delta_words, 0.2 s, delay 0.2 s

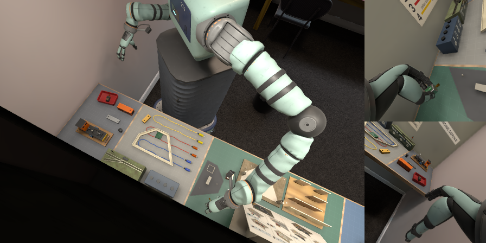R -229 808 726, 0 100 0, -65 0 -76, 81, tips 13 -10 103, 18 89 104, 3 90 105. L 171 858 7, 0 100 0, 86 0 51, 11, tips 12 -25 104, 21 -47 106, 4 -51 105. Base. Camera 932, 5 92 40, 100 -6 0

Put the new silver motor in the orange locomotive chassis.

R right 0 tipaway 0 L left 63 up 17 away 68 ccw 5 close 11t504476490i495517492m500507497 B500500500
